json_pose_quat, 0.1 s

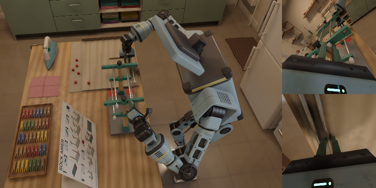R 426 -491 24, 0 1 -100, 100 3 0, 18. L 452 108 271, 18 -98 -12, -58 -1 -82, 17. Base. Camera 532 995 1384, -9 -65 -76, -99 12 2
{"right": {"position": [0.426, -0.491, 0.024], "rotation": [0.004, -0.696, -0.718, -0.002], "gripper": 0.018}, "left": {"position": [0.452, 0.108, 0.271], "rotation": [0.140, 0.285, -0.690, 0.650], "gripper": 0.017}, "base": [0.000, 0.000, 0.000]}

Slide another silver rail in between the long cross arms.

{"right": {"position": [0.426, -0.492, 0.024], "gripper": 0.003}, "left": {"position": [0.452, 0.108, 0.272], "rotation": [0.140, 0.284, -0.690, 0.651], "gripper": 0.035}}
